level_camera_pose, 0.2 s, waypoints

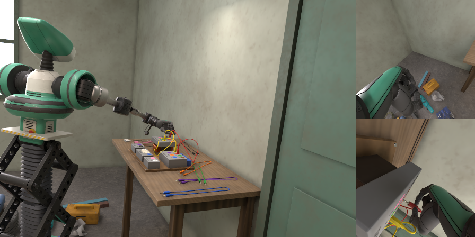R -4 401 1811, 46 22 -86, 86 13 50, 1, tips 18 35 106, 20 56 108, 6 46 62, -10 44 56, -22 42 51. L -864 267 1969, 30 95 -2, -8 0 -100, 10, tips 18 -29 106, 18 -64 108, 6 -43 74, -10 -40 66, -21 -39 60. Base. Camera 545, 2 16 99, 100 -9 0
R499600703546522414586513550001t500500500i500500500m500500500r500500500l500500500 L284567742530595498492500400010t500500500i500500500m500500500r500500500l500500500 B500500500

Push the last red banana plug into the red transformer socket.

R499600703546522414586513550000t503517490i503484488m500500501r500500499 Lr500500499
